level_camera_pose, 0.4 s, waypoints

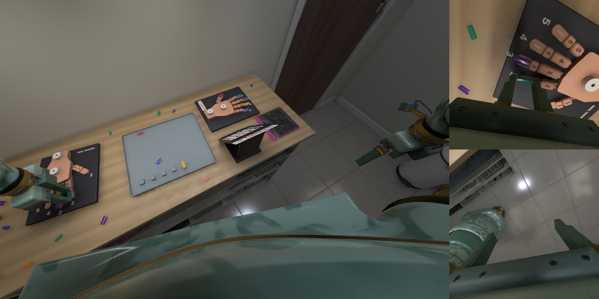R 477 416 206, 0 100 0, 98 0 21, 110. L -529 505 113, 0 100 0, -53 0 85, 31. Base. Camera 548, 0 87 49, 100 0 0
R619604302500600500598500521110 L368626278500600500447500585031 B500500500

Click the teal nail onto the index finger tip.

R619604301 L368625278500600500447500585031
